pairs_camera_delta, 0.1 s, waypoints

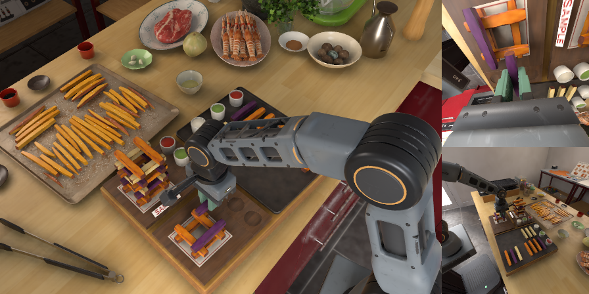R -21 113 928, 0 63 78, -72 -54 44, 14. Camera 930, -1 -63 -78

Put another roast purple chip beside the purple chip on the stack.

position x=-33 y=+17 z=-16 rotation rx=+0.1 ry=-0.7 rz=-0.7 grip=-2
